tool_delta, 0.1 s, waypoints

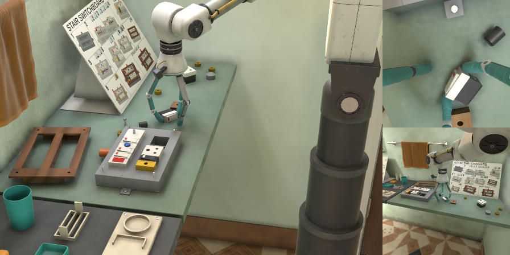R -56 763 1407, 0 100 1, -58 0 81, 51, tips 0 -30 200, 28 17 200, -28 17 200. Base. Camera 779, 0 49 87, 100 1 0

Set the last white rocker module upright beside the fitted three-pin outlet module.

R500500500501501500498t500500500i497500500m503500500
